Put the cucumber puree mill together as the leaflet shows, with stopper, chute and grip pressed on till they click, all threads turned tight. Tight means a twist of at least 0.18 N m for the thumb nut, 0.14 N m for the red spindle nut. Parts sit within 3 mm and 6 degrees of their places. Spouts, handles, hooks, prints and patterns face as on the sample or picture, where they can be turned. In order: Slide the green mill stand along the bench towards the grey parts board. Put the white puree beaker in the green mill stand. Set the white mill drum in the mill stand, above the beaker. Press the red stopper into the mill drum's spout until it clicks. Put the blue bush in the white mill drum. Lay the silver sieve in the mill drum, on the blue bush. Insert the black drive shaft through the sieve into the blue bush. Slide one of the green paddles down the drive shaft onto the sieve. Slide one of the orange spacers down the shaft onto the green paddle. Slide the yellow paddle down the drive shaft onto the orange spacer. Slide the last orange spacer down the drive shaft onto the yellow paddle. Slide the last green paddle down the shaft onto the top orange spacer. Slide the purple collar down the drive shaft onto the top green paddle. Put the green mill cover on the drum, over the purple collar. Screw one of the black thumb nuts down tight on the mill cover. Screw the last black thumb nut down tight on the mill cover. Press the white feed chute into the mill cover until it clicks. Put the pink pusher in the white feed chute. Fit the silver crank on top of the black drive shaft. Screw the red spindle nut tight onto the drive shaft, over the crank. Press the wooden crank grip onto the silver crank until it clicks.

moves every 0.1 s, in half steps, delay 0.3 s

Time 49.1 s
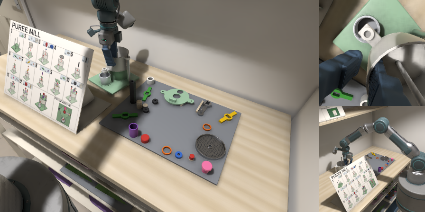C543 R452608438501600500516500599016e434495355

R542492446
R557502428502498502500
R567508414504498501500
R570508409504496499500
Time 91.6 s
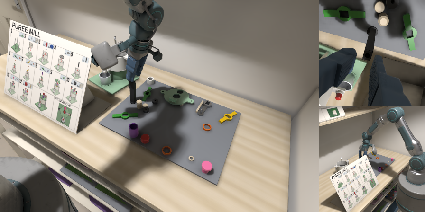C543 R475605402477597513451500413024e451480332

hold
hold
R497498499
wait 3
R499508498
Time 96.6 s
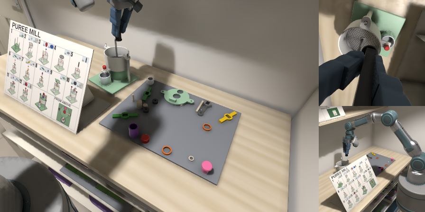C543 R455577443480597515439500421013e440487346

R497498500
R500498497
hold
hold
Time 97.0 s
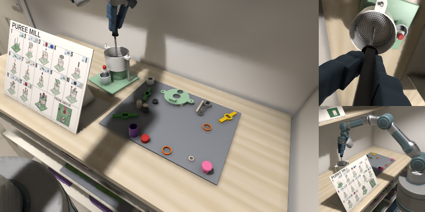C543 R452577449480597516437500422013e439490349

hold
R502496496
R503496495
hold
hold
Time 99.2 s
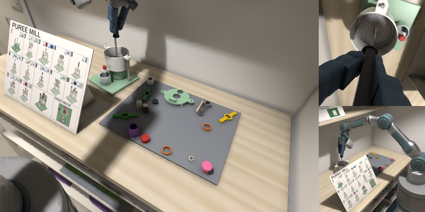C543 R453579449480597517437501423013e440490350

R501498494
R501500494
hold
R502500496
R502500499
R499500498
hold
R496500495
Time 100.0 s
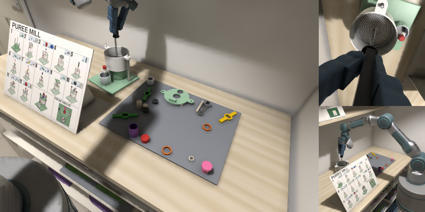C543 R453579449480596517437501423013e440490350

R498500494
R499500493
R502500493498500501500
R503500495
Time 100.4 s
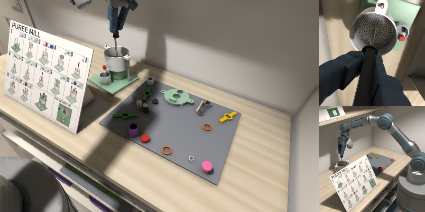C543 R453579449480597517436501423013e439490349

R503500498
R503500500
hold
R499502498
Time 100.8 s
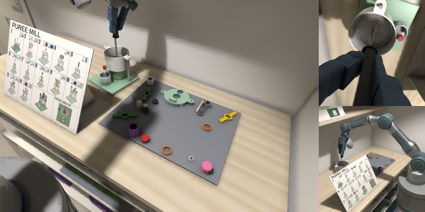C543 R453579449480596517437500423013e440490349

hold
R499506498
hold
R500498497
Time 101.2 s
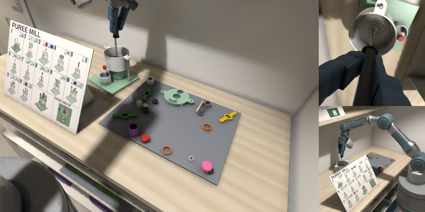C543 R453579449480597517436500423013e440490350

hold
hold
hold
hold
hold
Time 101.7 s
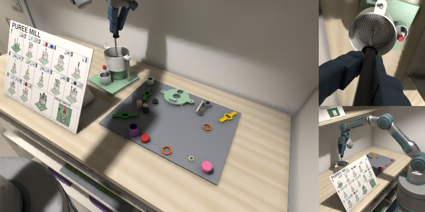C543 R453579449480597516436500423013e440490350

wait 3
R502498499
R501498502
R498498501
R496498501
R495498497
R495498494
R498498491
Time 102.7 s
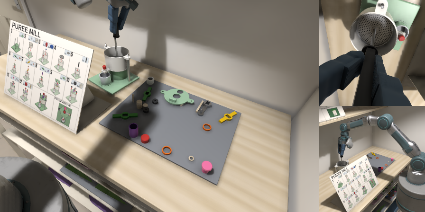C543 R453579449480597516436500423013e440491350

R501498492
R505498493
R507498497
R506498501
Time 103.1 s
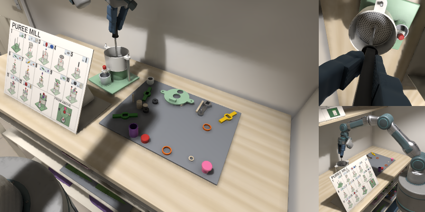C543 R452579449480597517436500423013e439490349

hold
R500500500
R496500498
R497502497
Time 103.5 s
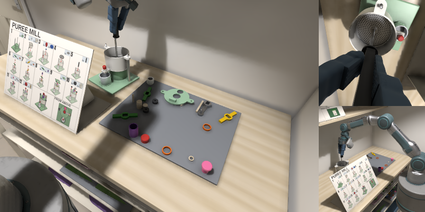C543 R453579449480597516436500423013e440491350

R497504497
hold
R497506497
hold
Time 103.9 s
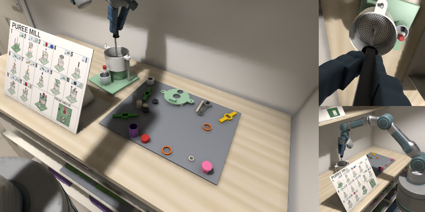C543 R453579449480597517436500423013e440490350

R500498497500500500500
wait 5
R499498496
hold
R501498494
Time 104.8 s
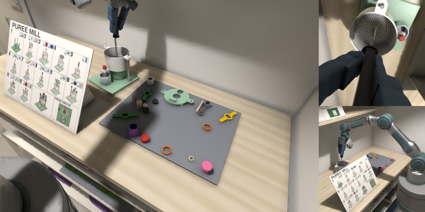C543 R453579449480597517436500423013e440490350

R503498497
R503498500
R498498501
R493498501
R492498496
R494498492
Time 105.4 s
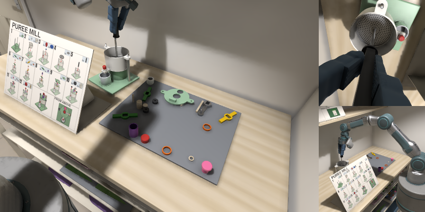C543 R453579449480597517436500423013e440491350

R500498490
R504498489
R508498494
R509498498
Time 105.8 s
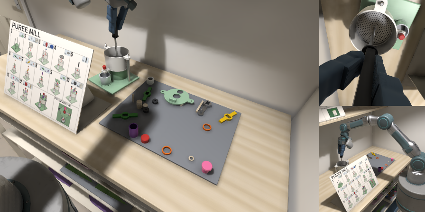C543 R452579449480597517436500423013e439490349

R505498503
R503498503
R497500500
R495500497
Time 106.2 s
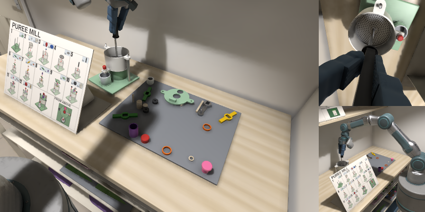C543 R453579449480597517436500423013e440490349

R496504495
hold
R499506496
hold
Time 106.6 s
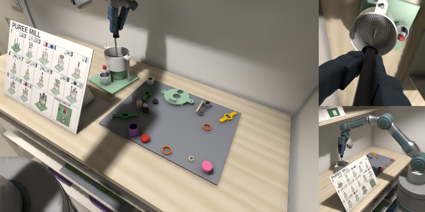C543 R453579449480597517436501423013e440490349

R500498497500500500500
hold
hold
R499498496
hold
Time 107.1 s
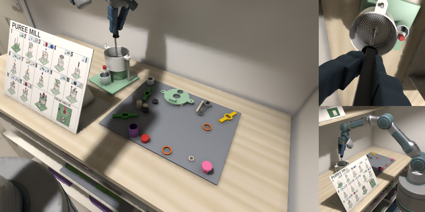C543 R453579449480596517436501423013e440490349

hold
hold
R498496497500496503500
R496494498501494502500
R497494500501496502500
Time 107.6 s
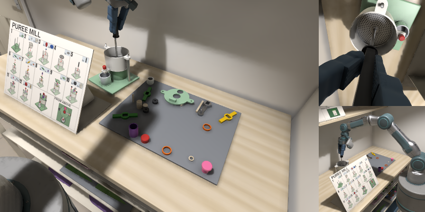C543 R453579449480596517436501423013e439490349

hold
R499498496
R500502497
R500504497
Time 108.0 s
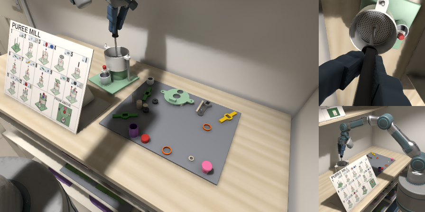C543 R452578449478596517439500421013e440490350

R500506497
hold
hold
R500498497
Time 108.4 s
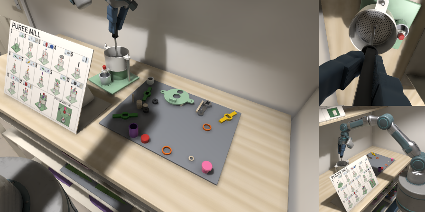C543 R452579449478596517439500421013e440490350

R500498497500500500500
hold
hold
hold
hold
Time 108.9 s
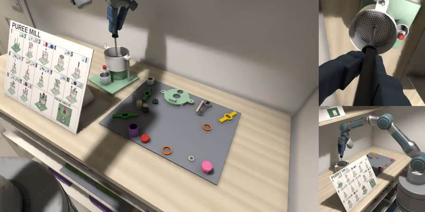C543 R452579449478596517439500421013e440490350

hold
R499496498
R497494500
hold
R499498498
R500502497
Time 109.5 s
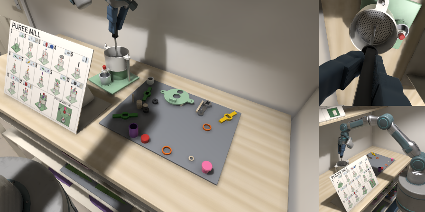C543 R452579450478596517439500421013e440490350

R499504496
R499504496
R500502497
hold
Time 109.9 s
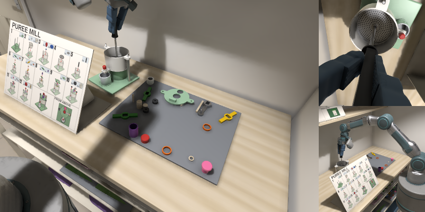C543 R452579450478596517439500421013e440491350

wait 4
R498496497
hold
hold
R498506497
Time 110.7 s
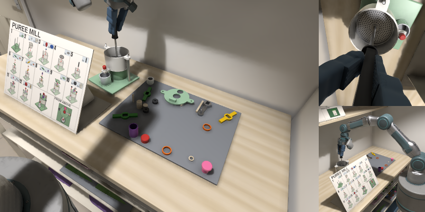C543 R452580450479596517439500421013e440491350

R498518497
R498536497
R499552498
R499562498
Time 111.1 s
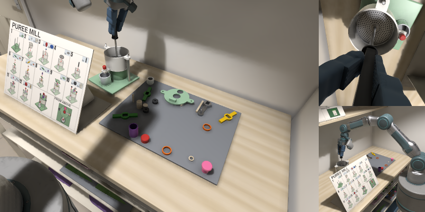C543 R452582450479596517439501421013e439491350

R499564498
R498562497
R498560497
R498554497
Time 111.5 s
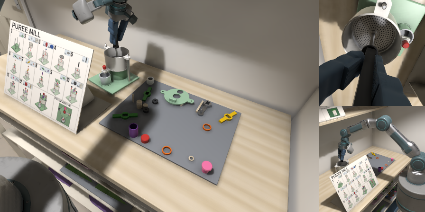C543 R452594450479596517439500421013e440495353

R499542496
R499530496
R499518496501498502510
R498510497501500502509
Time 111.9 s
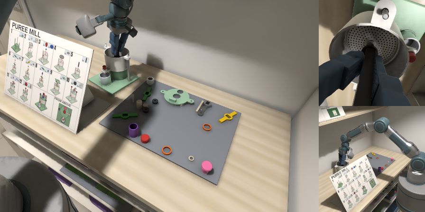C543 R452606450479596517439500421013e441499357

hold
hold
hold
hold
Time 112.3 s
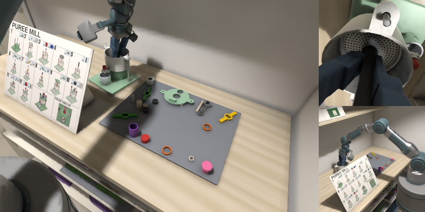C543 R452608450479596517439500421013e442500358

hold
R503496498
hold
hold
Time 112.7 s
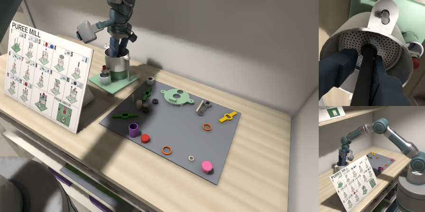C543 R451609450478596517439500421022e442500358

hold
R499486496
R498472494
R498448494
R499428496
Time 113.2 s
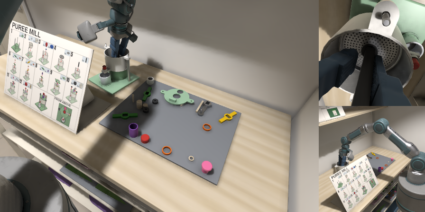C543 R451608450478596517439500421022e442500357

R500410497
R502406493500498500500
R504418482499496498500
R508440464496492498516
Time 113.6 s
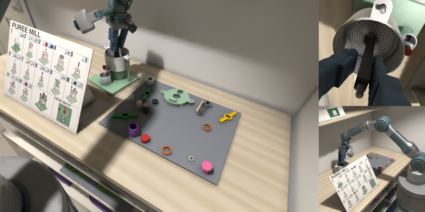C543 R451594449478596517439500421022e440494353

R515470437494486495500
R525492411491480494500
R527504394491476494500
R529506389490474492500
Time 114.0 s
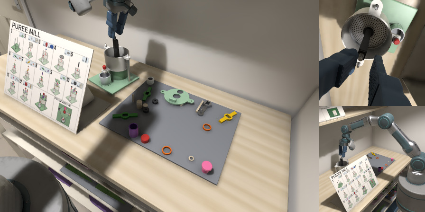C543 R453582442479597514444500417036e439487346

R528506386489474490500
R529508388490474489500
R529514389490474489500
R529522390489474489500
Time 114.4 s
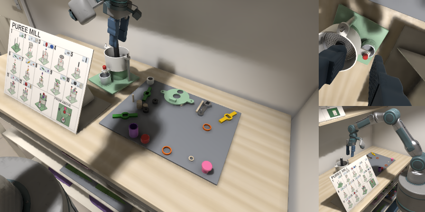C543 R459583420483598504459497409038e439478335

R529534395490476491500
R526546403492478490500
R522556414493480490500
R518564427494484491500
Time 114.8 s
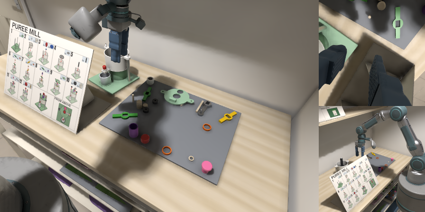C543 R465588397490599496477494403038e439472325

R516572443494488493500
R511578457497490495500
R506582468497492496500
R504582477
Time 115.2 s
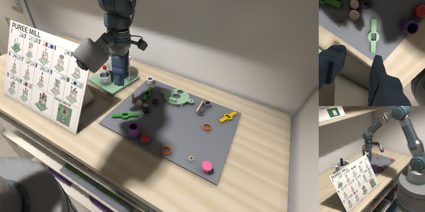C543 R469602382497600492489491401038e441472324

R504582485500498498500
R503576491
R499558494500498498500
R498536498
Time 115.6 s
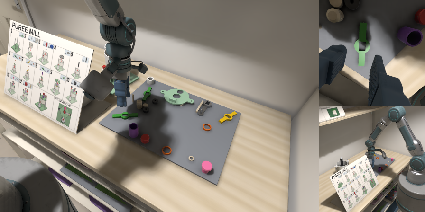C543 R470620377498600491493490401038e446478332

R498516498
hold
hold
hold
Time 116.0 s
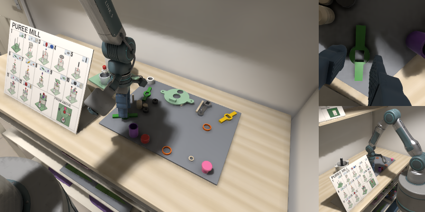C543 R470629377499600490493490401038e448483338

hold
hold
R500498500
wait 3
R500506498
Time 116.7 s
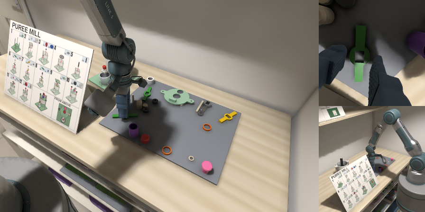C543 R470629377499600490493490401038e448483338

R500516498
R500520498
R500520500
R500516498
R500510498
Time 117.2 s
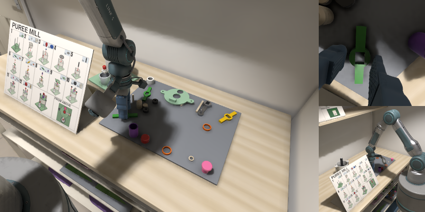C543 R470632377499600490493490401038e449485340

R500504498
R500504498500500500496
hold
hold
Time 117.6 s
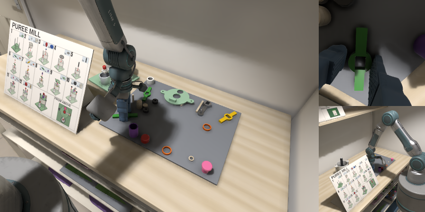C543 R471634377499600491493491401038e450486341

hold
R500504498500500500495
hold
hold
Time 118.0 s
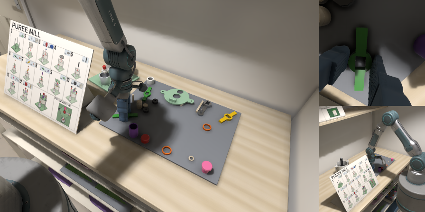C543 R471634377499600491493490401034e450487341

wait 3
R500492498
R500478498
R499458496
R497440496
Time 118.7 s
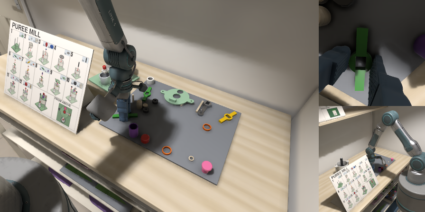C543 R471634377499600490493490401033e450486341

R498416498
R498398500
R498388502
R495388509500504500500
